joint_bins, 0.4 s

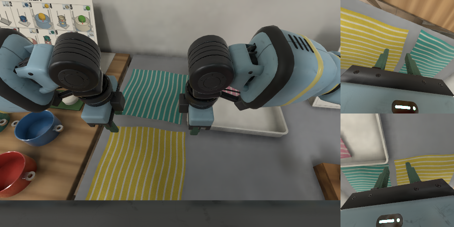R joints 111 26 -83 117 80 -96 1, 424 -65 110, 9 -1 -100, -100 2 -9, 45. L joints 109 41 -81 124 80 -95 -11, 431 152 113, 11 0 -99, 99 -3 11, 45. Torso joints 393. Base. Head 0 55. Camera 191 0 486, 57 0 -82, 0 -100 0

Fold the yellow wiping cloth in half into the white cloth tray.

117 110 120 149 130 128 180 112 114 153 124 161 129 131 125 114 128 128 128 128 128 128
